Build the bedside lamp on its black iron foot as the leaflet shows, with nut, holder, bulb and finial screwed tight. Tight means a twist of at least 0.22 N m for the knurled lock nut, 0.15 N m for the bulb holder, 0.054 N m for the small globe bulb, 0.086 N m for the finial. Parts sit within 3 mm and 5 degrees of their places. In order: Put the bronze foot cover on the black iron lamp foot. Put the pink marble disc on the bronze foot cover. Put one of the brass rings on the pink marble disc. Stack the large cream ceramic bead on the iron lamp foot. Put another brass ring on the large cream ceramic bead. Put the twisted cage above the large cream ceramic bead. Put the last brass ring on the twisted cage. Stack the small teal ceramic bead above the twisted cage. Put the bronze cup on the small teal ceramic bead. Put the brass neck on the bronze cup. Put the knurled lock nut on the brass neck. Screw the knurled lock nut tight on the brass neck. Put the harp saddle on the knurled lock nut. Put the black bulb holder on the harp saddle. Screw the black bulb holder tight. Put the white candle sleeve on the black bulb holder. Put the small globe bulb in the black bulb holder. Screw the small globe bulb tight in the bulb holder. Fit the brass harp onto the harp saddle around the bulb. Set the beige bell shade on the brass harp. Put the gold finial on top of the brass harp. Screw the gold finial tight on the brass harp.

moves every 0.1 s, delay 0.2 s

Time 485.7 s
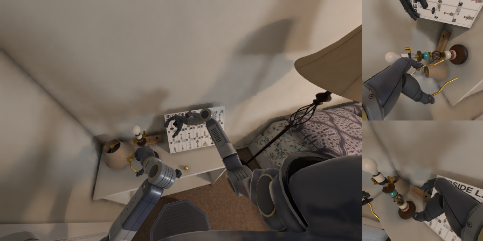C551 R482642352441571461446500584070t516504625i524589626m507589626r490541566l478539559e556627282 L449639305432573496504499400092t516507624i524399626m506403625r490458556l478458551e440632227

L506478509501515511500
L505478509501515510500
L505478509502515510500t500486503i499503501m500505501r499499499
L505478509503515510500
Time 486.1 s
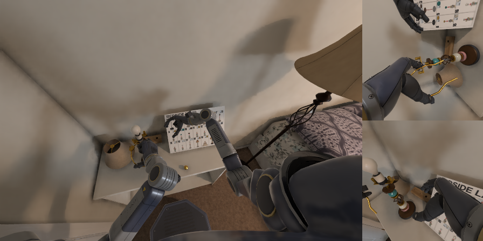C551 R482642352440571461446500584070t516504625i524589626m507589626r490541566l478539559e556627282 L452628311422562513482498402092t516507624i524399626m506403625r490458556l478458551e440632229

L505478509504515510500
L504478509504515510500
L504479509505515510500t499487502i499506502
L503479509505515509500
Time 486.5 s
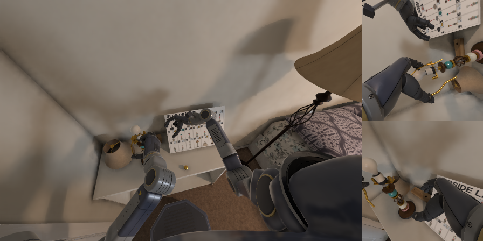C551 R482642352440571461446500584070t516504625i524589626m507589626r490541566l478539559e556627282 L454618316419548534460498408092t516506625i523397625m506402626r489457556l478458551e440632228

L501479511505515509500
L498481513505514508500
L492486515504510505500
L486492516503506503500
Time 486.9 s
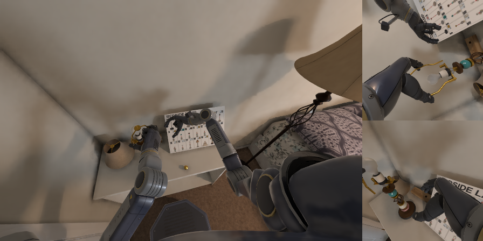C551 R482642352440571461446500584070t516504625i524589626m507589626r490541566l478539559e556627282 L455609322424534555440497420091t515506625i523397625m506403626r489457556l478458551e438632225

L483497516502503502500
L482500515
L482501514
L484501512t500489501i500508502m500503500
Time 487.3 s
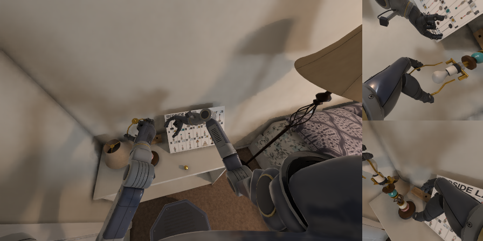C551 R482642352441571461446500584070t516504625i524589626m507589626r490541566l478539559e557627282 L449606330427528562434497425090t515505625i523397625m506404626r489457556l478458551e439632223

L490500507
hold
hold
hold
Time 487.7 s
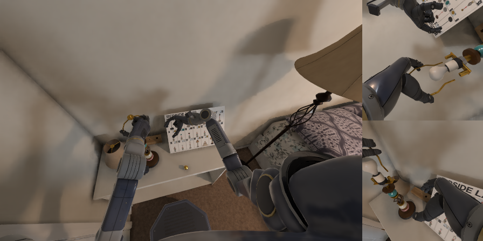C551 R482642352441571461446500584070t516504625i524589626m507589626r490541566l478539559e557627281 L443606335427528562434497425090t515505624i524397625m506405626r489457556l478458551e441632225

L500500499
hold
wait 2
L500500499498499497500
L500500500496499494500t501489502i498508502m500502500
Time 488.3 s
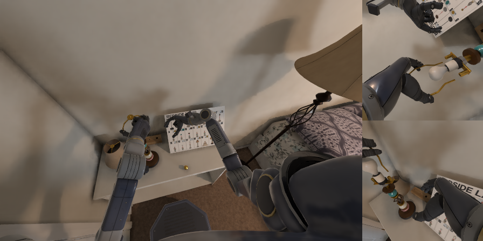C551 R482642352441571461446500584070t516504625i524589626m507589626r490541566l478539559e557627281 L443606335427528563434497425090t515505624i524397625m506405626r489457556l478458551e441632225

L499500500495498493500
L499501500495498493500
L499501500495498493500
L499501500495498493500
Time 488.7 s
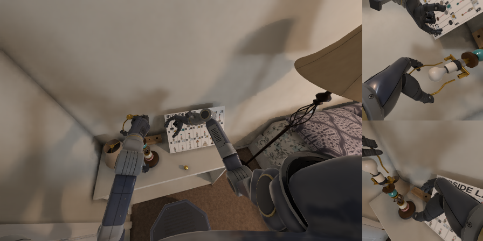C551 R482642352441571461446500584070t516504625i524589626m507589626r490541566l478539559e556627281 L443607335429538559436498423090t515506624i523397625m506405626r489457556l478458551e442632229

L500500499496499495500
L500500499
hold
hold
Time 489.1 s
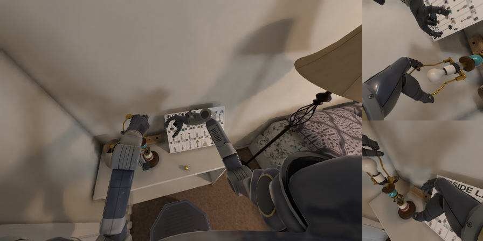C551 R482642352441571461446500584070t516504625i524589626m507589626r490541566l478539559e556627281 L443608335431547555437498422090t515506624i523397625m506405626r489457556l478458551e444632234

hold
L500500498
L501501498
L501501498499500500500
hold
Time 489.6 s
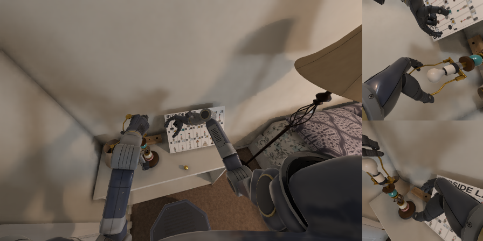C551 R482642352441571461446500584070t516504625i524589626m507589626r490541566l478539559e557627281 L443608335431547555437498422090t515506624i523397625m506405626r489457556l478458551e444632234

L500500499
hold
hold
hold
L500500498
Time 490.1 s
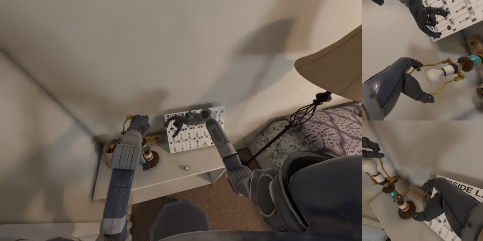C551 R482642352441571461446500584070t516504625i524589626m507589626r490541566l478539559e556627281 L443609335431548554437497422090t515506624i523397625m506405626r489457556l478458551e444632234

hold
L500500498t500489502i499509503
hold
L500501499
L500502499
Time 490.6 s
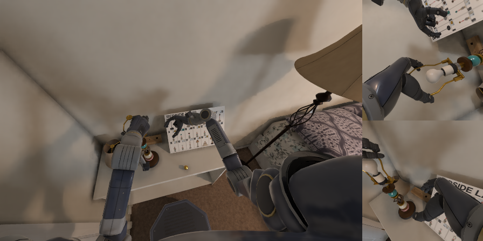C551 R482642352441571461446500584070t516504625i524589626m507589626r490541566l478539559e556627281 L443609335431548554437497422090t515506624i523397625m506405626r489457556l478458551e444632234

L499502499
L499502499i500507502
hold
hold
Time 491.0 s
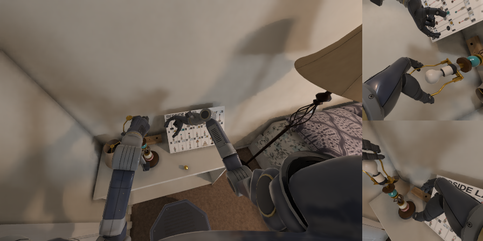C551 R482642352440571461446500584070t516504625i524589626m507589626r490541566l478539559e556627281 L443610335431548554437498422090t515507624i523398626m506405626r489457556l478458551e444632233

L500500498
hold
hold
Li499509503
hold
